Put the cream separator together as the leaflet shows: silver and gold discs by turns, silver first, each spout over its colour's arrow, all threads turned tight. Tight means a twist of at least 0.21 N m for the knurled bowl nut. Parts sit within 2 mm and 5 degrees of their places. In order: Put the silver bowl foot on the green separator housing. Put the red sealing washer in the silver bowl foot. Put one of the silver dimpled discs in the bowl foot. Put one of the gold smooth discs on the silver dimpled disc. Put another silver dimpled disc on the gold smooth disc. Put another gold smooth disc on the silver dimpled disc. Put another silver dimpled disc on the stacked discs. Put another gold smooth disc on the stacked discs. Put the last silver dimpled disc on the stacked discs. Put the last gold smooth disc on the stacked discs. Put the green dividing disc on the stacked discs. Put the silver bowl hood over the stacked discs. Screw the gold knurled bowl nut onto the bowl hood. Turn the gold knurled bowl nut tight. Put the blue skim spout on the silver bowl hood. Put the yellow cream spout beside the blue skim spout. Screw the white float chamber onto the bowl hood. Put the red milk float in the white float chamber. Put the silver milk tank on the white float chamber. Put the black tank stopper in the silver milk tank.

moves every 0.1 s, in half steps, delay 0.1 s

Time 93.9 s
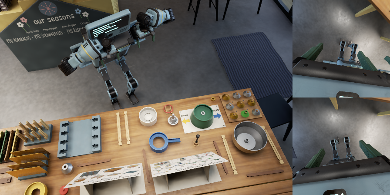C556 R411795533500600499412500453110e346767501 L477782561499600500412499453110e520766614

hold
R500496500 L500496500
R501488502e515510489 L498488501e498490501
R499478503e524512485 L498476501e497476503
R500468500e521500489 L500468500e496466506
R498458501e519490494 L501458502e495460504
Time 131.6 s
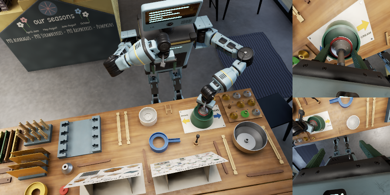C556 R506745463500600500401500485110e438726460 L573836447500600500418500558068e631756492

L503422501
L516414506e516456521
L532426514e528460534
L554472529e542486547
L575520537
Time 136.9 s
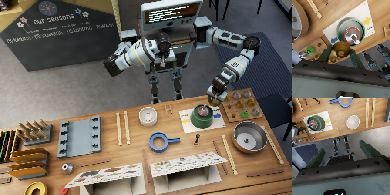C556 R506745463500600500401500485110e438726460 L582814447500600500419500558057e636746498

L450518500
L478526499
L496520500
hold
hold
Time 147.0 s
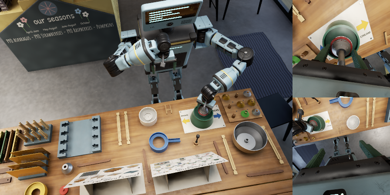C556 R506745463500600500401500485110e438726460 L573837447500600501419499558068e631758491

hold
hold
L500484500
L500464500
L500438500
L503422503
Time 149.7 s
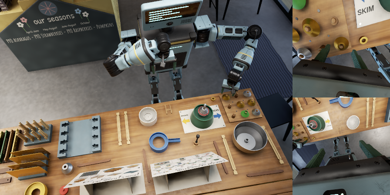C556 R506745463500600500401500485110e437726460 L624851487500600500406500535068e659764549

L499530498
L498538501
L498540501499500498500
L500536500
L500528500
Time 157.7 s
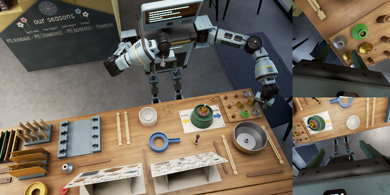C556 R506745463500600500401500485110e437726460 L670850453500600501418499558068e652766521

hold
hold
L500500500
L500502500
L499514498497500499500
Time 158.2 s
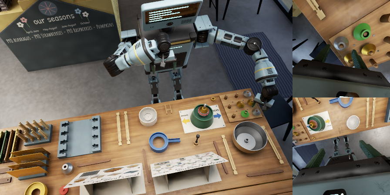C556 R506745463500600500401500485110e437726460 L670851453500600500419500558068e652766521

L498528496
L497536497
L499538498
L500536500
L500528500
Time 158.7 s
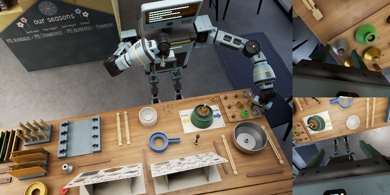C556 R506745463500600500401500485110e437726460 L670859452500600499419501558068e651769519

L500514500
L500504500
hold
L500500500500498500487
L500500500
L500500500500500500500
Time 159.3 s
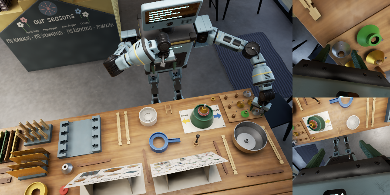C556 R506745463500600500401500485110e437726460 L670862452500600499418501558061e650772518

hold
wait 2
L500484500
L496466500
L482444499
L462432499e513460520
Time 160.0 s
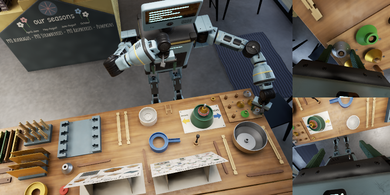C556 R506745463500600500401500485110e437726460 L670859452500600499418501558057e651770520

L436436497
L415450495
L407456497
L405456497
L404458496e496478491
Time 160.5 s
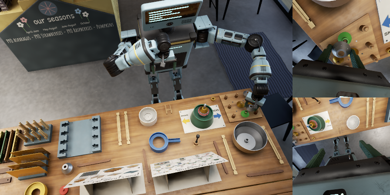C556 R506745463500600500401500485110e438726460 L649842451500600499418501558057e654761524

L406458495e493476483
L405458497e491482480
L405458497e488480477
L407458497
L406458495
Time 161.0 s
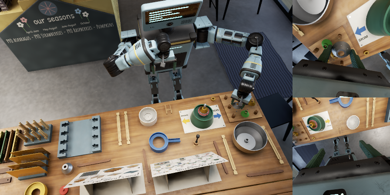C556 R506745463500600500401500485110e438726460 L626832450500600499418501558057e652756520

L405462497
L404458496
L405458497e469474454
L407458497e464470452
L405460497e459474450
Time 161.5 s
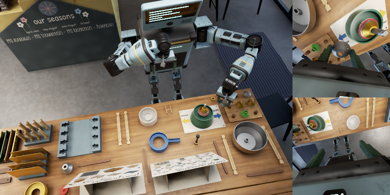C556 R506745463500600500401500485110e437726460 L600820448500600499418501558057e645751509

L406464495e454476450
L411484497
L420504497
L450522500
L480526498
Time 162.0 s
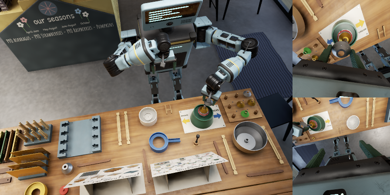C556 R505745463500600500401500485110e437726460 L574815447500600500418501558057e633747495

L496518500
hold
hold
hold
L500512500
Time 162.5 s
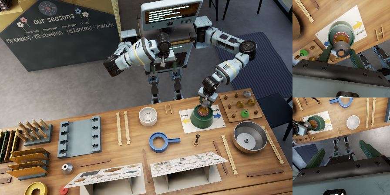C556 R506745463500600500401500485110e437726460 L573818447500600500418500558057e632748494

L502524499503500501500
L502528499
L500524500
L500524500e496504495
L500530500
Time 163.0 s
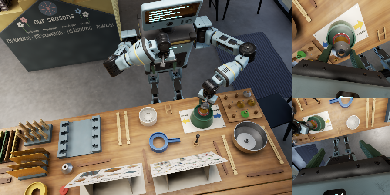C556 R506745463500600500401500485110e437726460 L573824447500600501418499558057e632751493

L500540500
L500550500
L500544500
L498532501500500500510
L498516501
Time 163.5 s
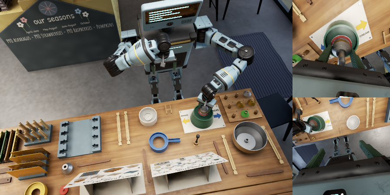C556 R506745463500600500401500485110e437726460 L573835447500600501418499558057e631756492

hold
hold
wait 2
L502484499
L502464499
L499438498e506466508
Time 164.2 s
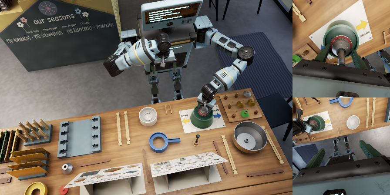C556 R506745463500600500401500485110e437726460 L573833447500600501418499558067e631756492

L503424501e507458512
L525426507e523462527
L552446515
L572486521500500500500
L585522524
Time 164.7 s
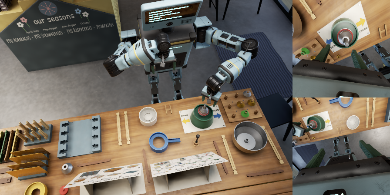C556 R505745463500600500401500485110e437726460 L582817450499600500418499558067e639748501

L593540528
L592538526e544518562
L590540527e540516563
L590538527499500498503e536520563
L591540528e535522566
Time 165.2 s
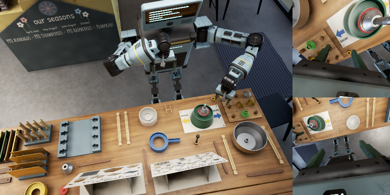C556 R506745463500600500401500485110e437726460 L607828457500600501418500558070e651754518

L590538527e530518563
L592540526500500500500e523518558
L591538524
L589538525
L590542527
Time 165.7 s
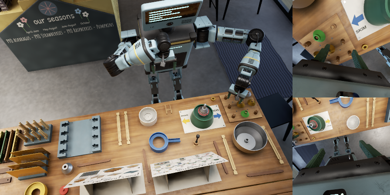C556 R506745463500600500401500485110e437726460 L632839465500600500419499558070e657759534

L582542523
L567544519
L540540511
L515532504
L503518501
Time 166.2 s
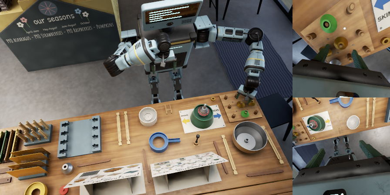C556 R506745463500600500401500485110e437726460 L647850469500600500418500558070e658763539

hold
hold
hold
L499514498
L499530498498500501500
L500540500e496504486
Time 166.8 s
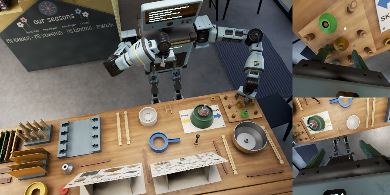C556 R506745463500600500401500485110e437726460 L647854469500600500419500558070e657764538

L501542502
L500536500
L501530502
L500516500
hold
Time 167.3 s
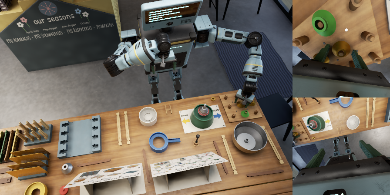C556 R506745463500600500401500485110e437726460 L647862469500600499418500558070e657765535

hold
L500500500500500500484
hold
hold
hold
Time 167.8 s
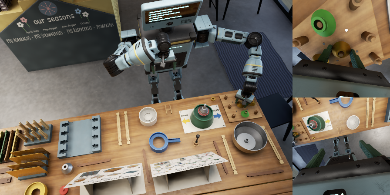C556 R506745463500600500401500485110e437726460 L647862469500600499418500558057e657766534

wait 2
L500482500
L495462498
L480440493
L462426488
L439430480
L421440478e494478470
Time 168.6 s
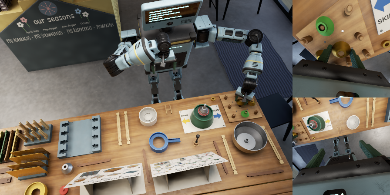C556 R506745463500600500401500485110e437726460 L641848467500600499418500558057e657762536

L411444475
L410446473
L410446473
L411446475
L410446473e471472438
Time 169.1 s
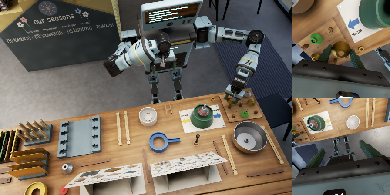C556 R506745463500600500401500485110e438726460 L617833460500600499418500558057e653757524

L410448473e465468434
L410446473
L409448476
L410446473500500500500
L410452473
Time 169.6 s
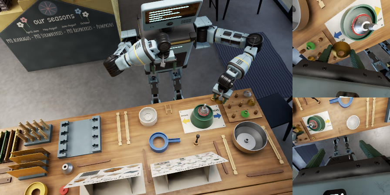C556 R506745463500600500401500485110e437726460 L595820453500600500418500558057e646750510

L411474475e445476439
L420498476
L448518485
L478526494
L496520500
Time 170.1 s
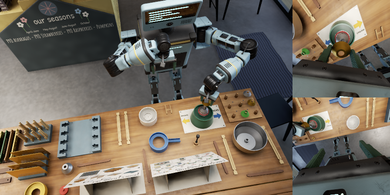C556 R505745463500600500401500485110e438726460 L573815447500600500418500558057e633746495

hold
hold
hold
L499512498
L499524498
